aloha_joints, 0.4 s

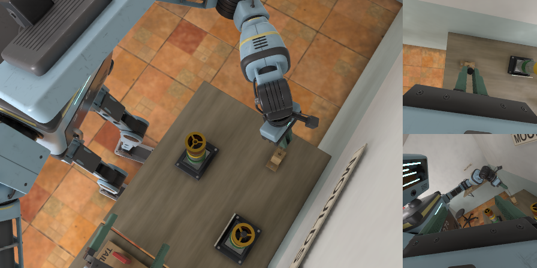R joints 42 56 9 110 -41 78 -19, 392 -283 441, 8 99 -7, 89 -10 -44, 110. L joints 96 24 -78 84 -115 81 43, 607 101 187, 34 -9 -94, -26 -96 0, 14. Torso joints 472. Camera 539 -296 1268, -13 29 -95, 92 39 -1
[1.675, 0.427, -1.353, 1.466, -2.012, 1.414, 0.746, 0.12, 0.741, 0.972, 0.150, 1.926, -0.709, 1.354, -0.338, 1.00, 0.472]

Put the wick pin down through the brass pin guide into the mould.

[1.776, 0.419, -1.299, 1.468, -1.933, 1.523, 0.735, 0.00, 0.741, 0.972, 0.151, 1.926, -0.709, 1.354, -0.338, 1.00, 0.472]
